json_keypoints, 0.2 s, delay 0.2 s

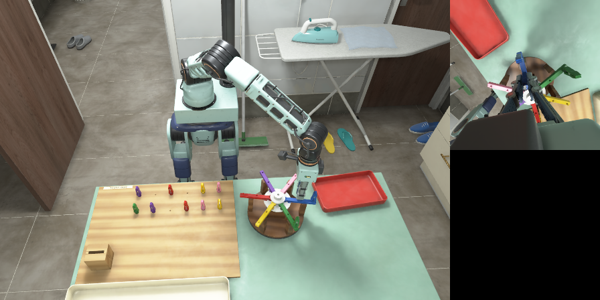R 497 357 158, 0 1 -100, 99 -16 0, 11. Base. Camera 1163 82 1131, -67 1 -74, 4 100 -2
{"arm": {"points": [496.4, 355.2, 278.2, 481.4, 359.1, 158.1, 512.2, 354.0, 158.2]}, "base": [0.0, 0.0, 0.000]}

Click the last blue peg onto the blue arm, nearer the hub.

{"arm": {"points": [496.9, 355.4, 285.8, 486.8, 358.2, 165.9, 507.0, 354.9, 165.8]}, "base": [0.0, 0.2, 0.000]}
